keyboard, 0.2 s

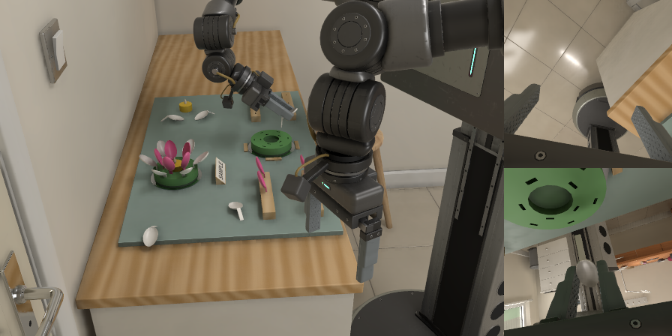R 74 573 1225, 80 60 -8, 11 -2 99, 22. L 104 474 579, 0 100 0, -46 0 89, 110. Base. Camera 679, -1 51 86, 100 3 0

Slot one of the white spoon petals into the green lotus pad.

R> d9 f13 s4 q5 l2 x3
